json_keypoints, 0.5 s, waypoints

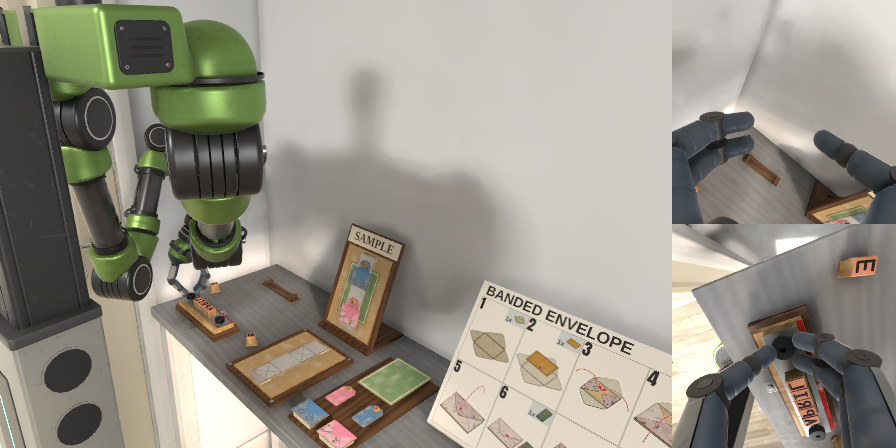R 358 334 54, 1 0 -100, 93 -36 1, 15, tips 0 -16 145, 12 16 146, -12 15 146. L 548 323 363, 83 5 -56, 33 -86 40, 51, tips 0 34 131, 12 -33 133, -12 -33 133. Base. Camera -319 -789 727, 70 62 -36, 66 -75 0
{"right": {"points": [357.0, 334.0, 174.4, 341.8, 340.1, 54.3, 374.1, 327.6, 54.5], "thumb": [0.0, -15.8, 144.5], "index": [11.5, 16.5, 145.8], "middle": [-11.5, 15.3, 145.8]}, "left": {"points": [448.6, 316.3, 429.4, 559.5, 292.7, 376.7, 536.6, 353.1, 348.5], "thumb": [0.0, 34.5, 131.2], "index": [11.5, -33.3, 132.8], "middle": [-11.5, -33.1, 132.7]}, "base": [0.0, 0.0, 0.000]}

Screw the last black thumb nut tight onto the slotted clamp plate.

{"right": {"points": [356.2, 332.5, 172.4, 341.5, 335.6, 52.4, 371.4, 329.4, 52.4], "thumb": [0.0, -19.2, 145.1], "index": [11.5, 8.7, 146.4], "middle": [-11.5, 8.8, 146.5]}, "left": {"points": [448.4, 315.8, 429.9, 559.3, 292.3, 377.1, 536.4, 352.6, 349.0], "thumb": [0.0, 34.4, 131.3], "index": [11.5, -33.4, 132.9], "middle": [-11.5, -33.2, 132.8]}, "base": [0.2, 0.0, 0.000]}
